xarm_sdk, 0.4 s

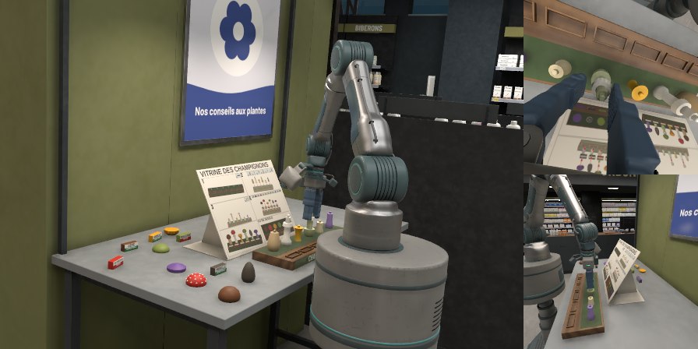R 354 -352 103, 0 13 -99, 11 99 13, 40. Base. Camera -337 1403 569, 44 -88 -17, -89 -46 7
arm.set_servo_cartesian([354.0, -352.1, 103.4, 172.8, -0.5, 173.7])
arm.set_gripper_position(373)
base.move(0.0, 0.0, 0.0)

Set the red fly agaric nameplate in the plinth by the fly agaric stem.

arm.set_servo_cartesian([358.1, -336.6, 145.6, 172.9, -0.4, 173.7])
arm.set_gripper_position(620)
base.move(0.0, -0.1, 0.0)
